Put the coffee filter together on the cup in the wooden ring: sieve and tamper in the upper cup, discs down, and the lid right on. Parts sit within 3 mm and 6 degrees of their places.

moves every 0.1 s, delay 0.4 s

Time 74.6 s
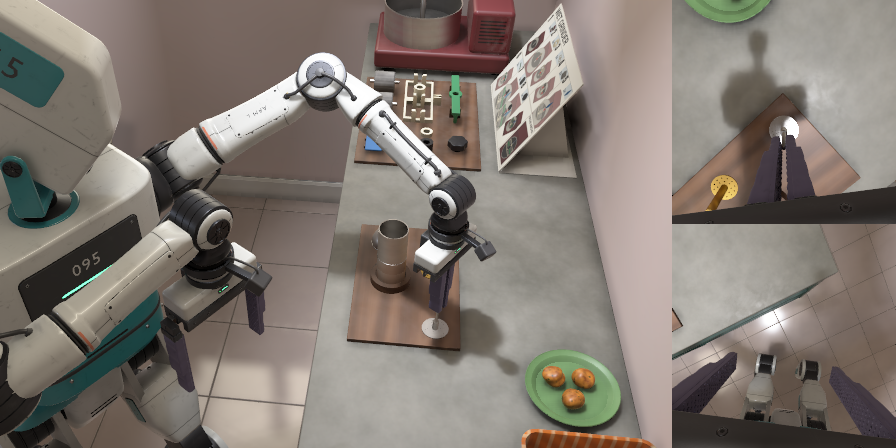C542 R456720422500600500434500425128e402670373 L546765487500600500434500425005e493669532

L499473502
L497462505
L494456509
L491455514e485485516
L488457519e483487519
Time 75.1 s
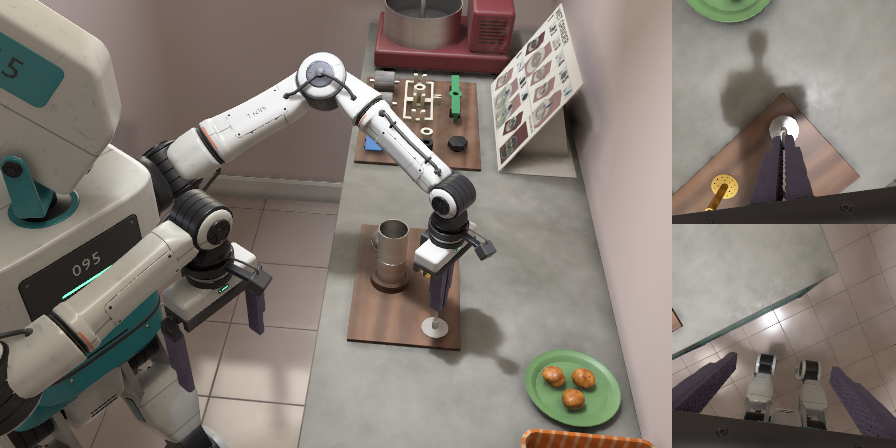C542 R456720422500600500434500425128e402670373 L546763487500600500434500425004e492668532

L485461525e481492524
L483465529e480496527
L481470533e480501529
L479477536e479506531
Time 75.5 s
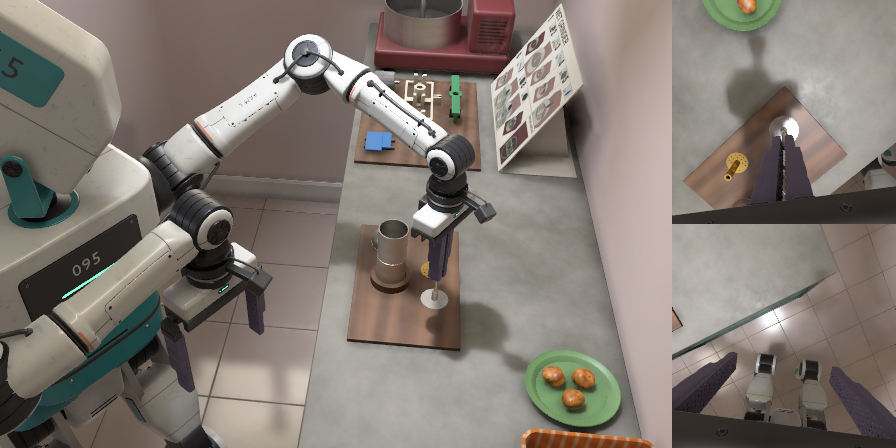C542 R456720422500600500434500425128e402670373 L544745491501600500434500425004e487662539

L478486539e478511532
L478494538e478514530
L482501530e482512523
L487505521
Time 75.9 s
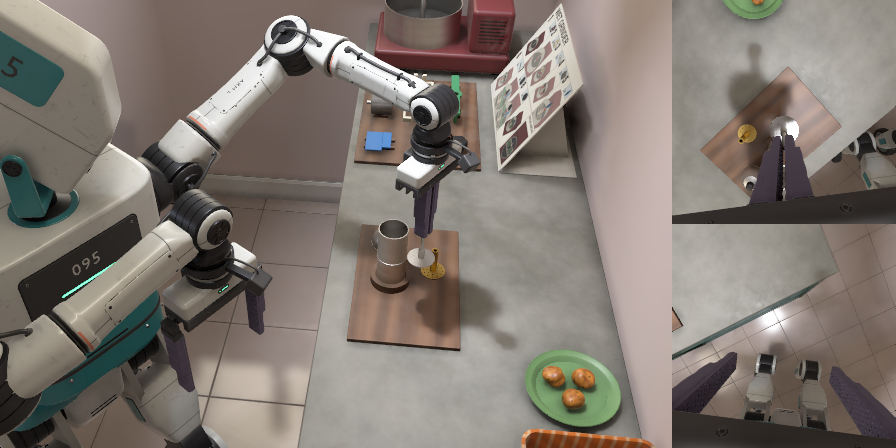C542 R456720422500600500434500425128e402670372 L537729504501600499434500425004e478661551

L493505511
hold
hold
hold
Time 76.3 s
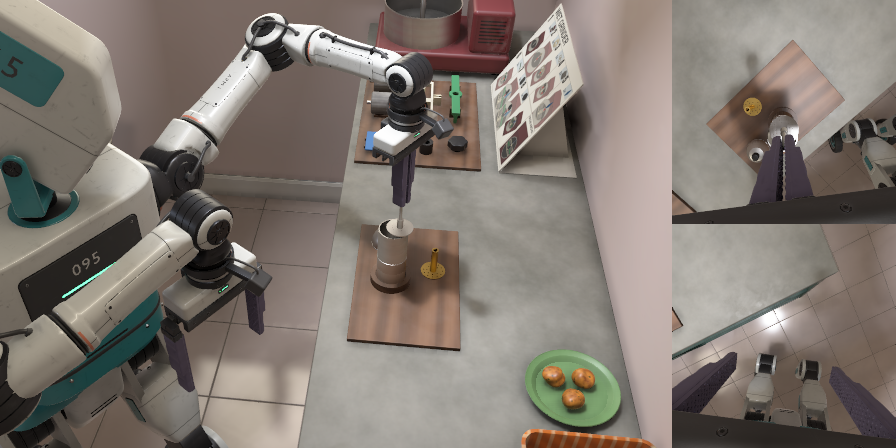C542 R455720422500600500434500425128e402670372 L528725519501600499434500425004e468667564

L500503500
L501507500
L501510500
L500514500
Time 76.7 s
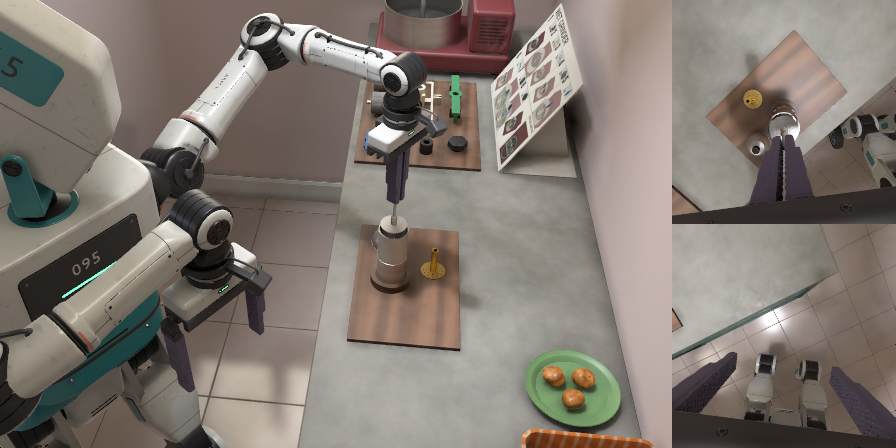C542 R456720422500600500434500425128e402670372 L526726521500600500434500425004e466667566

L500521499
L500528500
L500530500
L500527500
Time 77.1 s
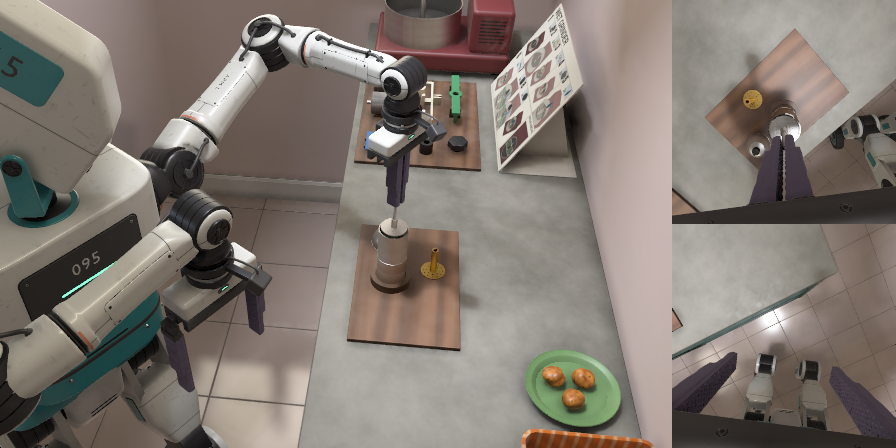C542 R456720422500600500434500425128e402670372 L527729522500600500434500425004e467668567

L500519500
L500511500
L500505500
hold
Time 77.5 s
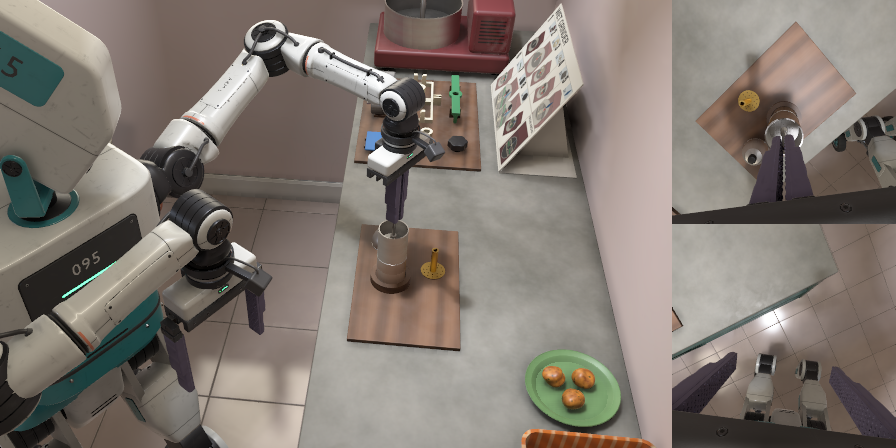C542 R456720422500600500434500425128e402670372 L527739521500600500434500425004e467672568

hold
L500501500500500500513
hold
hold
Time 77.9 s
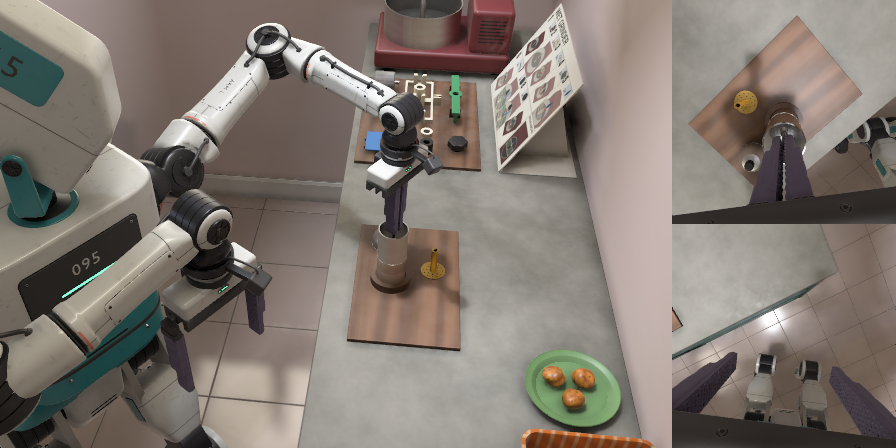C542 R455720422500600500434500425128e402670372 L526746521500600500434500425004e468673568

hold
hold
hold
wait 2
L500488500
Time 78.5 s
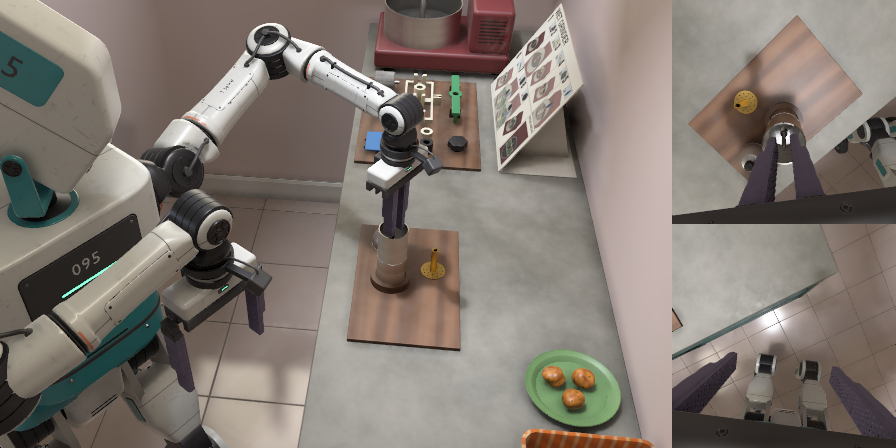C542 R456720422500600500434500425128e402670372 L526746521500600500434500425017e468673568

L502476500500500500522
L509474502e504496495
L517480504
L527495507
L535511509
L535525509
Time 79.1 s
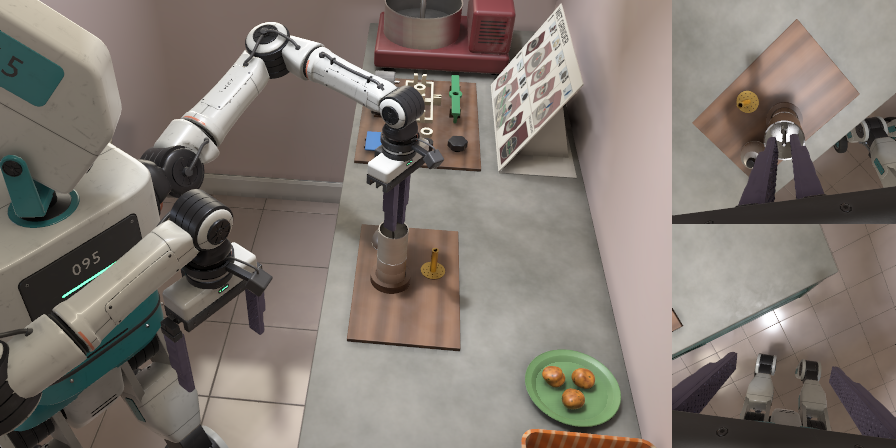C542 R456720422500600500434500425128e402670372 L527743521500600500434500425017e468672568

L531535508
L524541506
L517543504
L511537502
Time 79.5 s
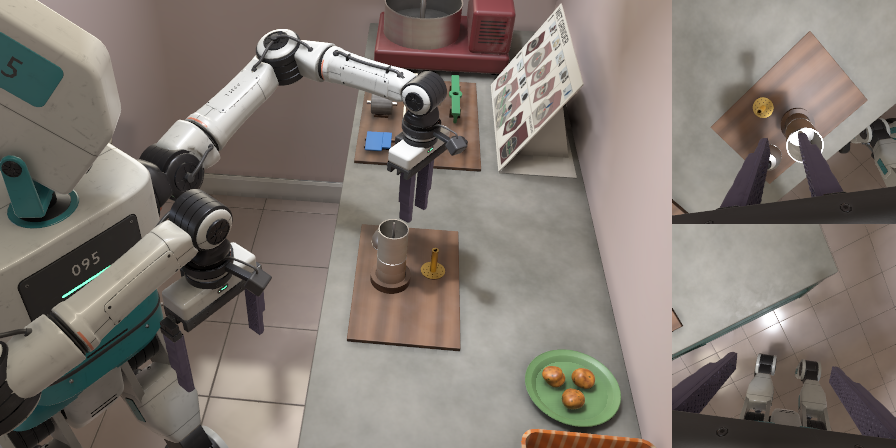C542 R455720422500600500434500425128e402670373 L538738524500600500434500425039e474675564

L505528501
L502514500
hold
hold
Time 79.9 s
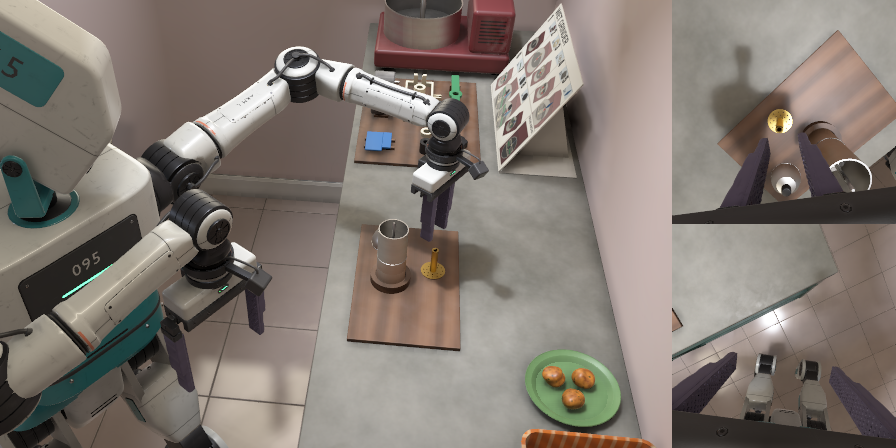C542 R456720422500600500434500425128e402670373 L548755527499600500434499425039e481682559

hold
hold
L500501499
hold
